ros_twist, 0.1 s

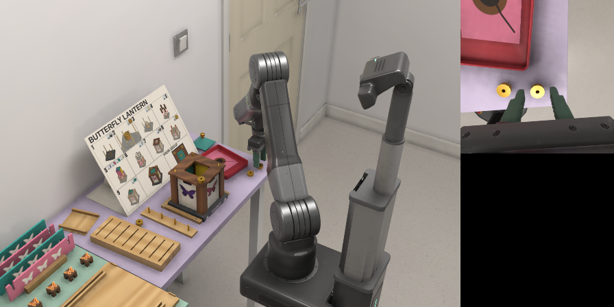R 387 -396 34, 0 0 -100, -1 -100 0, 40. Base. Camera -444 1200 1378, 42 -69 -59, -85 -52 1

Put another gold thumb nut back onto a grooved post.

twist: {linear: {x: -0.012, y: 0.001, z: -0.082}, angular: {x: 0.00, y: 0.00, z: 0.00}}
gripper: {position: 0.000}
cmd_vel: {linear: {x: 0.000, y: 0.000}, angular: {z: 0.00}}
